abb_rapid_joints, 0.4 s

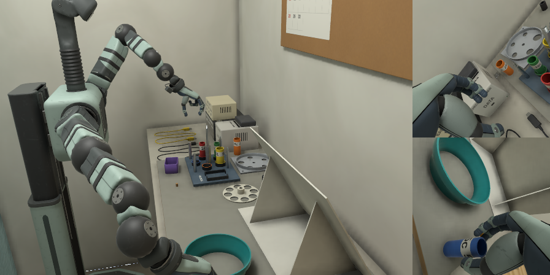R joints 124 77 19 24 34 -66 -133, 342 -751 75, 8 -20 -98, 92 39 0, 34, tips 13 16 104, 20 63 105, 5 63 105, -8 34 55. L joints 148 26 52 123 57 -1 1, 470 121 197, 1 0 -100, -100 0 -1, 44, tips 12 -11 104, 20 -67 105, 5 -68 105, -8 -34 56. Torso joints 711. Base. Camera 280 -1307 620, 16 92 -35, 98 -18 -5
T_ROB_R: MoveAbsJ [124.1,77.4,18.6,24.0,33.5,-65.6,-133.1], vmax, fine, tool0;
T_ROB_R: g_MoveTo 34.4;
T_ROB_R: Set_thumb [12.7,16.3,104.4];
T_ROB_R: Set_index [19.9,63.4,105.5];
T_ROB_R: Set_middle [5.1,63.1,104.8];
T_ROB_R: Set_ring [-8.1,33.8,55.2];
T_ROB_L: MoveAbsJ [148.1,26.0,52.4,123.3,56.5,-0.8,1.4], vmax, fine, tool0;
T_ROB_L: g_MoveTo 44.5;
T_ROB_L: Set_thumb [12.4,-10.7,104.3];
T_ROB_L: Set_index [19.6,-67.5,105.2];
T_ROB_L: Set_middle [5.4,-68.2,105.0];
T_ROB_L: Set_ring [-8.3,-33.8,55.5];
Set_torso [711.2];
Set_base [0.0,0.0,0.0];

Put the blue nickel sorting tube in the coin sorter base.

T_ROB_R: MoveAbsJ [123.8,77.4,18.7,23.9,33.0,-65.7,-132.7], vmax, fine, tool0;
T_ROB_R: g_MoveTo 24.5;
T_ROB_R: Set_thumb [12.6,22.1,104.6];
T_ROB_R: Set_index [19.9,56.0,105.4];
T_ROB_R: Set_middle [5.4,57.7,104.9];
T_ROB_R: Set_ring [-8.1,33.8,56.0];
T_ROB_L: g_MoveTo 44.1;
T_ROB_L: Set_thumb [12.5,-11.2,104.3];
T_ROB_L: Set_index [19.5,-67.0,105.2];
T_ROB_L: Set_middle [5.4,-68.0,104.9];
T_ROB_L: Set_ring [-8.2,-33.8,55.6];
